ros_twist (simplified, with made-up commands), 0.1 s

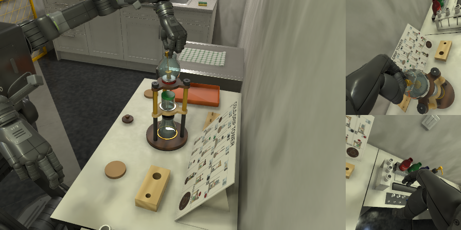R 400 -268 342, 0 0 -100, 94 -34 0, 69, tips 16 5 124, 21 90 125, 4 89 125, -10 40 66, -21 39 60. L 549 291 409, 0 0 -100, -76 65 0, 0, tips 21 -44 80, 17 -48 125, 6 -44 75, -10 -40 66, -23 -38 59. Base. Camera 754 -564 803, -17 78 -61, 97 24 4

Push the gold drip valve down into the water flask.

right_twist: {linear: {x: 0.000, y: 0.000, z: 0.000}, angular: {x: 0.00, y: 0.00, z: 0.00}}
right_gripper: {position: 0.069}
right_thumb: {thumb_x: 0.000, thumb_y: 0.000, thumb_z: 0.000}
right_index: {index_x: 0.000, index_y: 0.000, index_z: 0.000}
right_middle: {middle_x: 0.000, middle_y: 0.000, middle_z: 0.000}
right_ring: {ring_x: 0.000, ring_y: 0.000, ring_z: 0.000}
right_little: {little_x: 0.000, little_y: 0.000, little_z: 0.000}
left_twist: {linear: {x: -0.002, y: 0.005, z: 0.059}, angular: {x: 0.00, y: 0.00, z: 0.00}}
left_gripper: {position: 0.000}
left_thumb: {thumb_x: 0.000, thumb_y: 0.000, thumb_z: 0.000}
left_index: {index_x: 0.000, index_y: 0.000, index_z: 0.000}
left_middle: {middle_x: 0.000, middle_y: 0.000, middle_z: 0.000}
left_ring: {ring_x: 0.000, ring_y: 0.000, ring_z: 0.000}
left_little: {little_x: 0.000, little_y: 0.000, little_z: 0.000}
cmd_vel: {linear: {x: 0.000, y: 0.000}, angular: {z: 0.00}}
